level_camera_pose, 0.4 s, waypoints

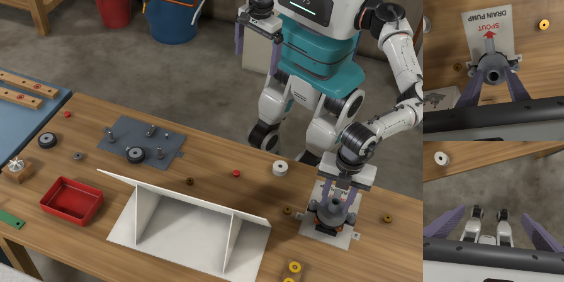R 142 909 1154, 0 100 0, -71 0 70, 128. L 335 1040 715, 0 100 0, 92 0 -39, 48. Base. Camera 2002, 0 74 67, 100 -1 0
R536727539500600500429500570128 L584760429500600500592500461048 B500500500

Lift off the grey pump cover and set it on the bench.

L584760429500600500592500461008
